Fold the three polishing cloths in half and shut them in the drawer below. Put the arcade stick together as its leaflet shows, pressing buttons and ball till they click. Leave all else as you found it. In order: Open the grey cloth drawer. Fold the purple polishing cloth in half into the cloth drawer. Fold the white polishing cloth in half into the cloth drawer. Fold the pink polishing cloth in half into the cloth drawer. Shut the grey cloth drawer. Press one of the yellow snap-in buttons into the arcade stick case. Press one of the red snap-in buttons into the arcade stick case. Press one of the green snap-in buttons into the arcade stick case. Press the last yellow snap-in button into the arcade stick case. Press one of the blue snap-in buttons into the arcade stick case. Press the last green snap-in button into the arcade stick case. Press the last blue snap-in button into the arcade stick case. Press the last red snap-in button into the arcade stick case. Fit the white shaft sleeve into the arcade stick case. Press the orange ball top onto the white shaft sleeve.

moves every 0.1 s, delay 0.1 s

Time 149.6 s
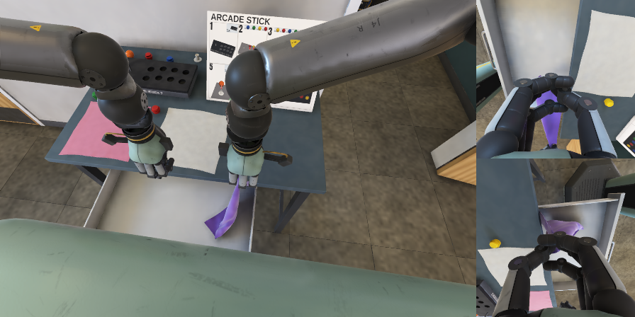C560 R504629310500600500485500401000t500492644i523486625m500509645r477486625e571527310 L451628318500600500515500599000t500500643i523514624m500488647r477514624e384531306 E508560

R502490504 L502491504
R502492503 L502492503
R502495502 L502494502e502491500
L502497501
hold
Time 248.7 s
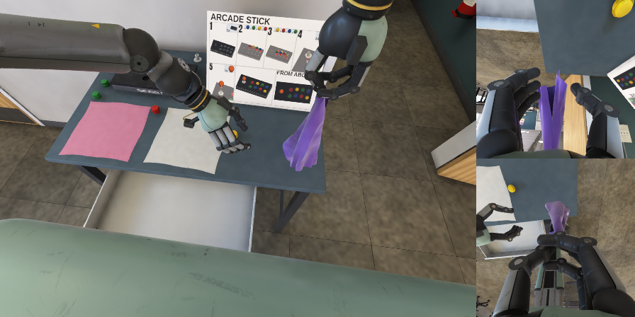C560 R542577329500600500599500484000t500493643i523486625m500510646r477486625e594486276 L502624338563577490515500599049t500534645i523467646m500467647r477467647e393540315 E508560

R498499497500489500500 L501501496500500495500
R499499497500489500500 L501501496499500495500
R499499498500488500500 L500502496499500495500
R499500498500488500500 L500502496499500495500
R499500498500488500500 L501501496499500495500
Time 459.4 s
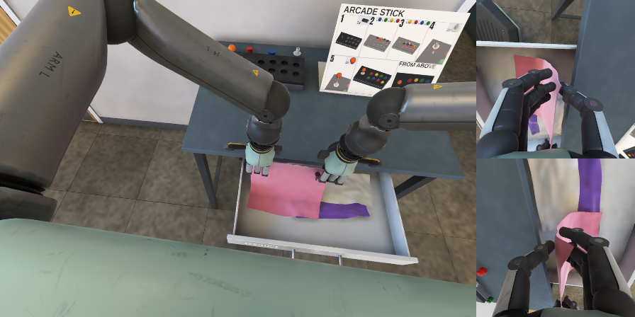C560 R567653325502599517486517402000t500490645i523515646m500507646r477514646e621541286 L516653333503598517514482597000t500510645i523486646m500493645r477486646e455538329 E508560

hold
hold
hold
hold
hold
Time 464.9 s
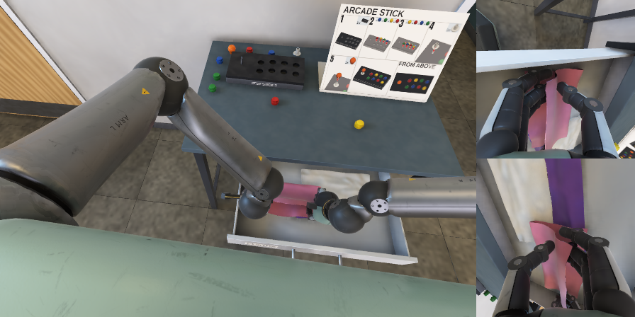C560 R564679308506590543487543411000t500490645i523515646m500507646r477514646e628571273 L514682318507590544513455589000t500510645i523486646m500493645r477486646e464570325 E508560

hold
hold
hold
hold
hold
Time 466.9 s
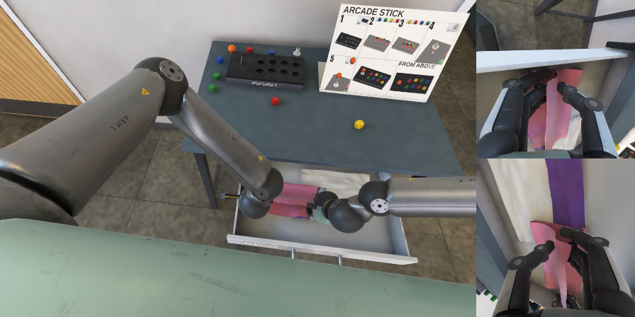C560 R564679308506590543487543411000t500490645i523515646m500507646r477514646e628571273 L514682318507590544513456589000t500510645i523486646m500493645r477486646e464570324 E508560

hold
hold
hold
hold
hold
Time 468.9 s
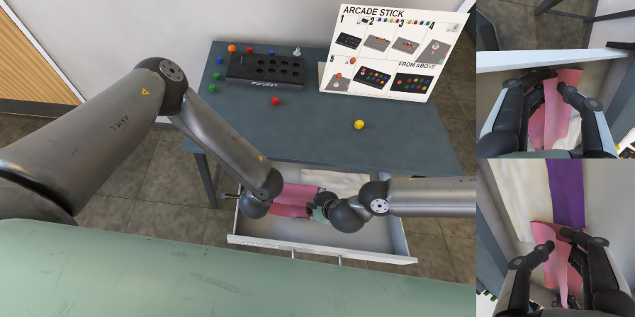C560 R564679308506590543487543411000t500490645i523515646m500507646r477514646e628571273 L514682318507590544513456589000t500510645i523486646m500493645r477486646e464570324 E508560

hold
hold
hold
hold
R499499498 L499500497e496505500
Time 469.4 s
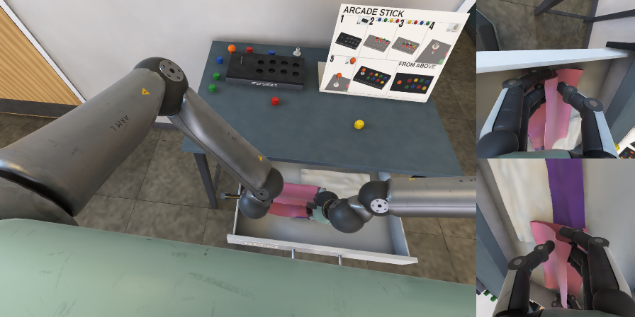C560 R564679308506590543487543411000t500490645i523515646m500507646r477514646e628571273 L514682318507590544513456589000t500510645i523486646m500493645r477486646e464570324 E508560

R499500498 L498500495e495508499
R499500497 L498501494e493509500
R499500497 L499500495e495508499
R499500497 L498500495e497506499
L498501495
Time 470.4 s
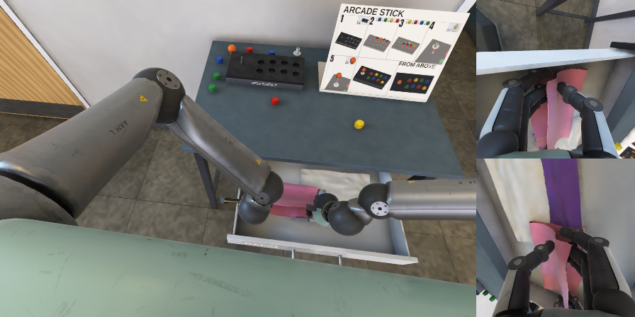C560 R564680307506590543487543411000t500490645i523515646m500507646r477514646e628571273 L513683315507590544513456589000t500510645i523486646m500493645r477486646e462575324 E508560

Rt500495500i500499500m500507501r500499500 Lt500505500m500493502r500501501
Rt500490500i500502500m500512501r500503500 Lt500510500i500497501m500487502r500497501
Rt500485500i500506500m500516501r500506500 Lt500514499i500494500m500483501r500494500
Rt500487500i500509500m500513500r500510500 Lt500513500i500491500m500487500r500491500
Rt500490500i500509500m500509500r500509500 Lt500510500i500491500m500491500r500491500
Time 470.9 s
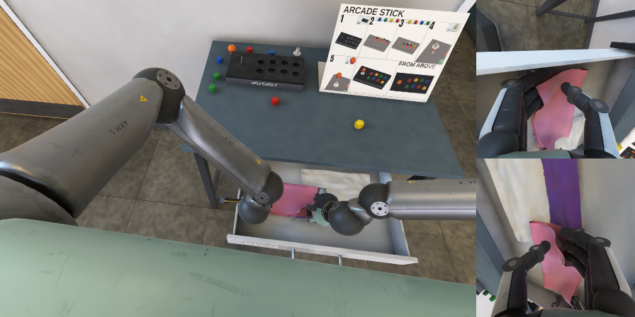C560 R564680307506590543487543411025t500478645i523519646m500521647r477519646e628571273 L513683315507590544513456589026t500522645i523481646m500478647r477481647e462575324 E508560

Lm500496500
Rm500502500 Lt500503500
Rt500499500 Lt500501500
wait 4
L499499499
R499497498 L499498498
R499496497 L499496497
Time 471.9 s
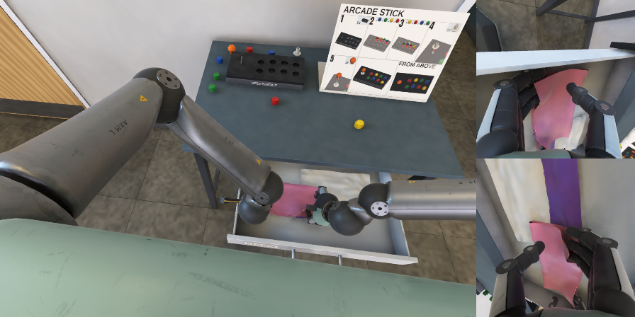C560 R564680307506590543487543411035t500473645i523525646m500526647r477525646e628571273 L513683315507590544513456589035t500527645i523475647m500475647r477475647e462575324 E508560

R499496496 L499496496499500500500
R499496495498500500500 L498496495498500500500
R499495494497500500500 L498496494497500500500
R498495493497500500500 L498495493496500500500
R498495492496500500500 L498494492496500501500
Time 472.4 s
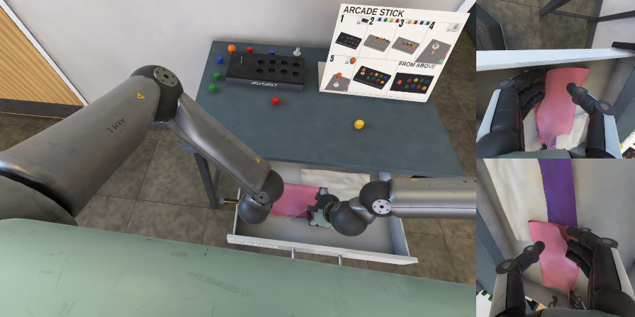C560 R564678304506591540487541410035t500473645i523525646m500526647r477525646e628571272 L513681313507591541513459590035t500527645i523475647m500475647r477475647e462574324 E508560

R498494493495500501500 L498493493496500501500
R498493496495500501500 L499492494495500501500
R499491497494500500500 L499490496494500501500
R499490499494500500500 L499488497494500501500
R499489499493500501500 L499486497493500501500
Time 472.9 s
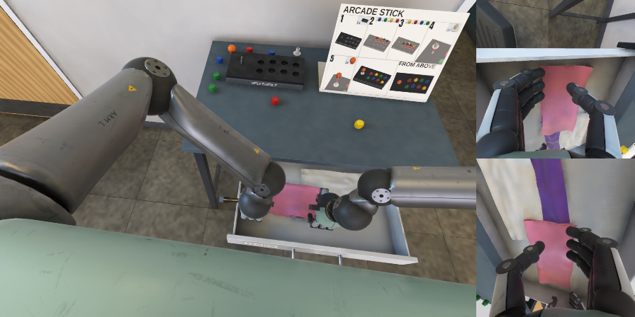C560 R563674302504595531486532406035t500473645i523525646m500526647r477525646e628569274 L513676310505595532514468594035t500527645i523475647m500475647r477475647e459571326 E508560

R498488498492500501500 L500485496493500501500
R499487498492500501500 L500484498493499501500
R499485500492500501500 L500481501493499501500
R500483502493500500500 L499479505493500500500
R500480505494500500500 L499478507493500500500
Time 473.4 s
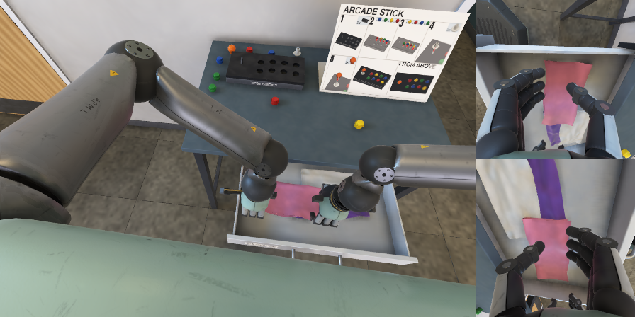C560 R563666301502599517486517402035t500473645i523525646m500526647r477525646e627562278 L513666310503598518514482597035t500527645i523475647m500475647r477475647e453563328 E508560

R500479507494500501500 L499479508494500501500
R501480507494500501500 L500480508495500501500e494482503
R501481507495500500500 L500481507495500501500e497476503
R501482507496500500500 L500482506496500501500e497475503
R500484506497500500500 L499485505496500500500e497483501
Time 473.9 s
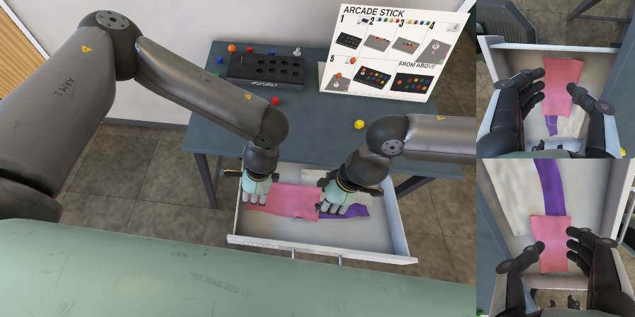C560 R564657305501600508486508401035t500473645i523525646m500526647r477525646e627555279 L513657314502600509515491599035t500527645i523475647m500475647r477475647e450555330 E508560

R500486505497500500500 L499486505496500500500
R499487505497500501500 L499487505497500500500
R500488504497500501500 L499488504497500501500
R500490503498500500500 L499490503
R500492503498500500500e496491505 L499492502498500500500
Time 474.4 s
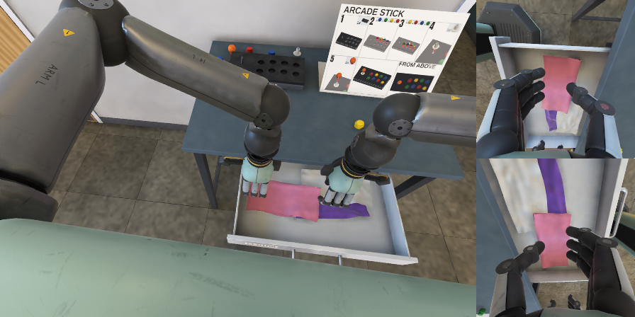C560 R565650308500600502485502401035t500473645i523525646m500526647r477525646e627551280 L513650316501600502515498599035t500527645i523475647m500475647r477475647e448548330 E508560

R499493502498500500500e497490505 L499494502498500500500
L499496501
hold
hold
hold
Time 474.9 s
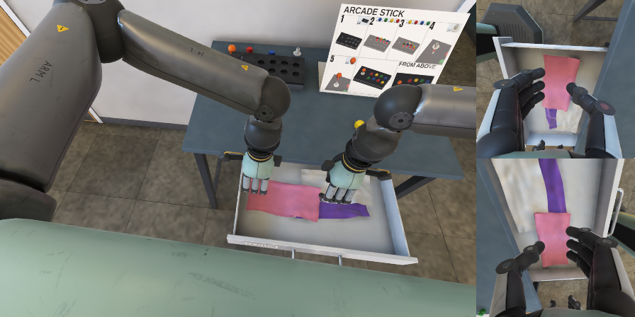C560 R565648309500600500485500401035t500473645i523525646m500526647r477525646e626548281 L513648317501600500515500599035t500527645i523475647m500475647r477475647e447546330 E508560

B495500500
B483500500
B468500500
B456500500
B447500500
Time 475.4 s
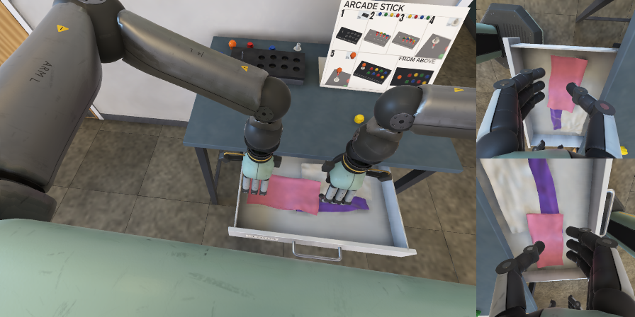C561 R565648307500600499485499401035t500473645i523525646m500526647r477525646e626548279 L513648315500600500515500599035t500527645i523475647m500475647r477475647e447546328 E508560

B442500500
B443501499
B449501499
B457500500
B470500500
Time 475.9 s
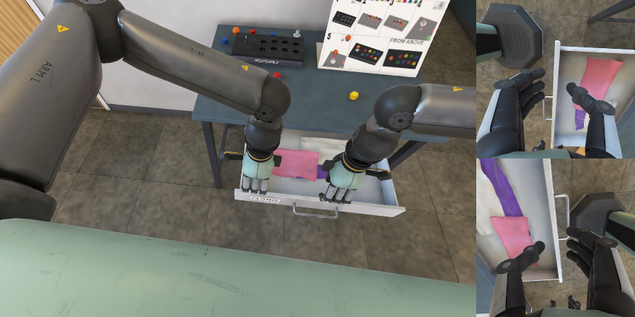C560 R565648309500600500485500401035t500473645i523525646m500526647r477525646e626548284 L513648318501600501515499599035t500527645i523475647m500475647r477475647e448547334 E508560

B485500500
hold
hold
hold
R499498497
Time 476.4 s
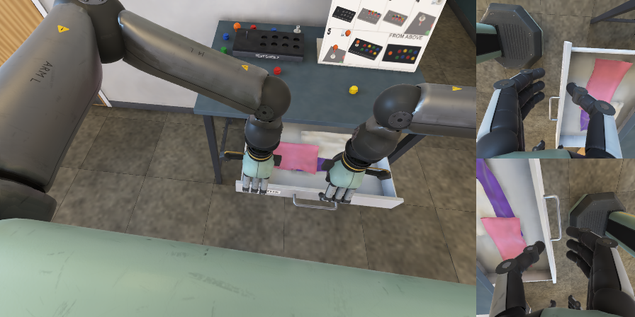C560 R565648309500600500485499401035t500473645i523525646m500526647r477525646e625548280 L513648317500600500515500599035t500527645i523475647m500475647r477475647e447547330 E508560

hold
hold
hold
hold
R499503498502500500500t500502500i500498500m500498500r500498500
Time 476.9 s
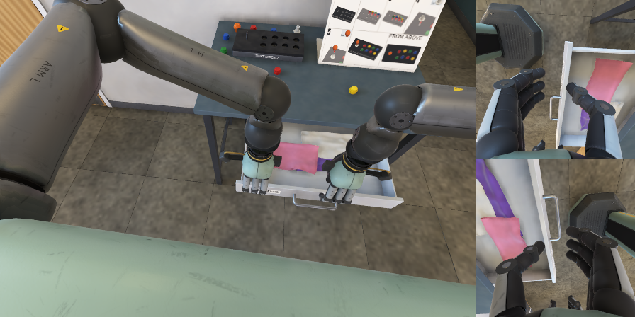C560 R565648309500600500485500401035t500473645i523525646m500526647r477525646e626548281 L513648317501600501515499599035t500527645i523475647m500475647r477475647e447546331 E508560

R499506495505500499500i500499500m500499500r500499500
R499509493508500498500t500510497i500495499m500495499r500495499
R498512492509500498500t500502500i500498500m500498500r500498500
R498516492511500499500t500506499i500497500m500497500r500497500 L499499499
R499519491513500498500t500511497i500494499m500494499r500494499
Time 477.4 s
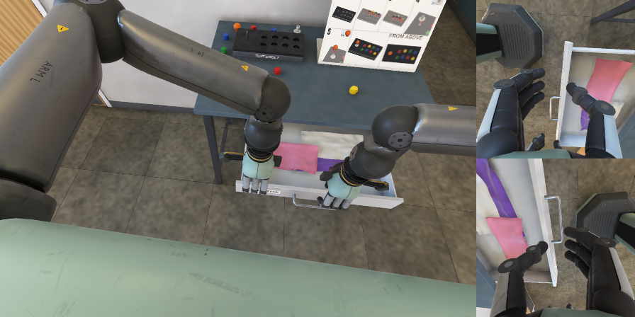C560 R565653307502599512485512402027t500478644i523522646m500522646r477522646e627551279 L513648317501600500515499599035t500527645i523475647m500475647r477475647e447547330 E508560

R499521489515500498500t500498501i500500501m500500501r500500501
R498521489516500498500m500501500
R498521489516500498500i500503501r500503501
R497521489515500498500e508524480
R497518491513500499500e509514479
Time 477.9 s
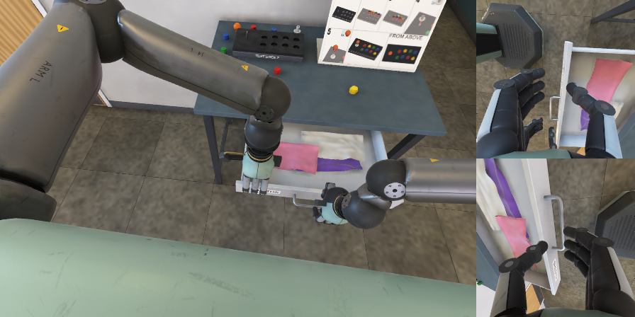C560 R564666301506591541487542410027t500477645i523522647m500522646r477521647e630566271 L513648317501600500515499599035t500527645i523475647m500475647r477475647e447546330 E508560

R499513495510500499500e507507482
R501508497507500498500
R501504498505500499500
hold
R499499501
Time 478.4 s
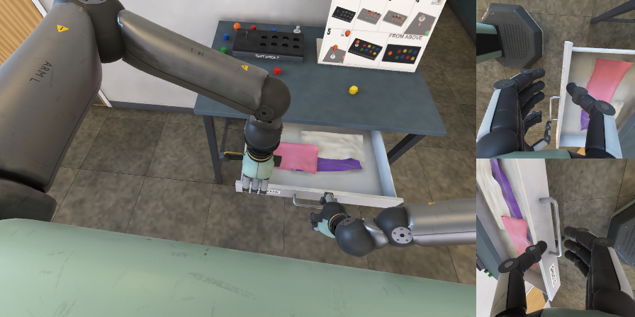C560 R564671300508586551487551415027t500476645i523522647m500522646r477522647e632567268 L513648317500600500515499599035t500527645i523475647m500475647r477475647e447546331 E508560

hold
hold
R500504502e500505497
R500508504e500508496
R500512505e499511496
R499513506501500500500e498513496
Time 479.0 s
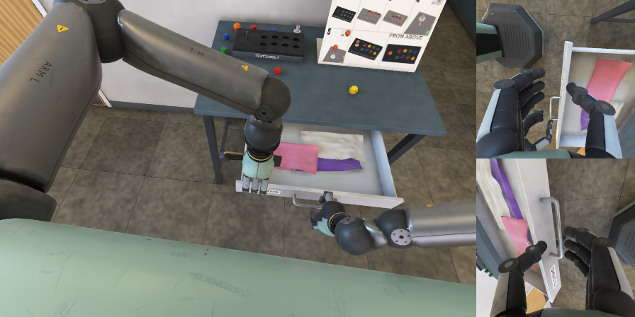C560 R565673301508586551487552415027t500476645i523522647m500522646r477522647e632568268 L513648317500600500515499599035t500527645i523475647m500475647r477475647e447546330 E508560

R500515506e498515495
R500514506e498514495
R500513506501500500500e498514494
R500512505e498513494
R500510504e498510495
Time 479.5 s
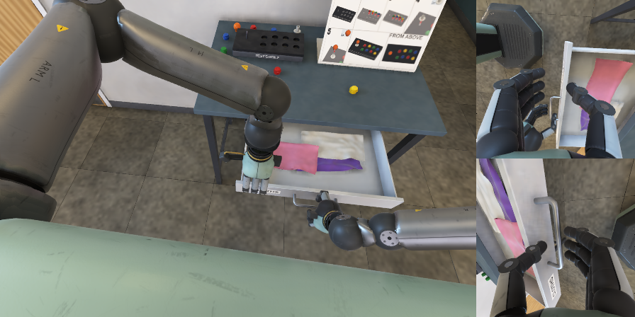C560 R565682305508585552487553416027t500476645i523522647m500522646r477522647e630577265 L513648317501600500515499599035t500527645i523475647m500475647r477475647e447546330 E508560

R499506503e499507496
R499503501e499504498
Re500502499
hold
hold
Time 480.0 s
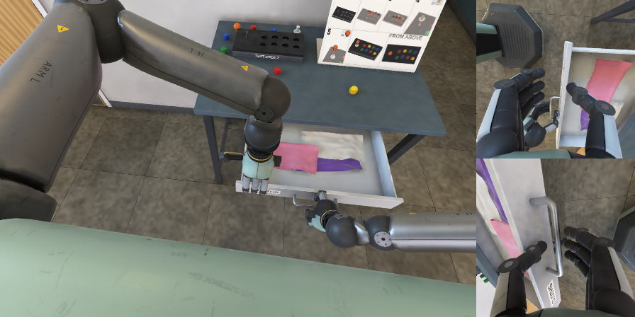C560 R565684307508585552487553416027t500476645i523522647m500522646r477522647e630579264 L513648317500600500515499599035t500527645i523475647m500475647r477475647e447547330 E508560

hold
hold
hold
R500499499
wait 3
Rt500504500i500496500m500497501r500496500
Rt500505500i500494500m500496501r500494500
Rt500505500m500495500
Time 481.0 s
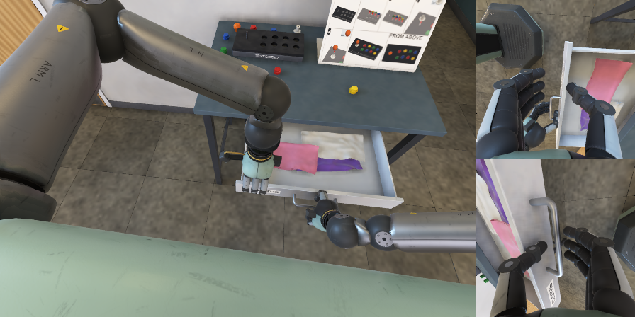C560 R565684307508585552487553416025t500478645i523520647m500521647r477520647e630579263 L513648317500600500515499599035t500527645i523475647m500475647r477475647e447546330 E508560

Rt500505500i500494500m500494500r500494500
Rt500505500i500494500m500494500r500494500
Rt500505500i500494500m500494500r500494500
Rt500505500i500494499m500494499r500499499
Rt500505500i500499499m500499499
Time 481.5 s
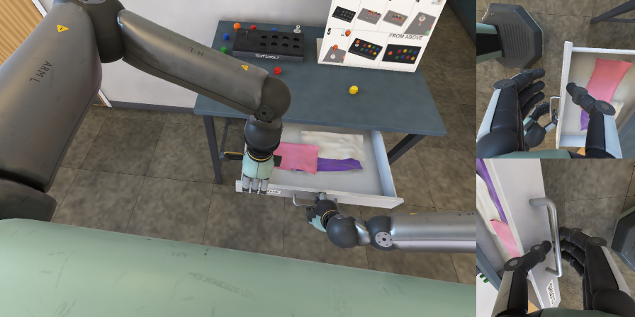C560 R565684306508585552487553416010t500485645i523512647m500513647r477514648e630579263 L513648317500600500515499599035t500527645i523475647m500475647r477475647e447546330 E508560

Rt500505500r500501499
Rt500505500
R499499499t500505500
Rt500503500m500499500
Rt500509496i500493498m500494498r500494498
Rt500518490i500488496m500488496r500488496
Rt500524484i500484493m500484493r500485493
Rr500486494
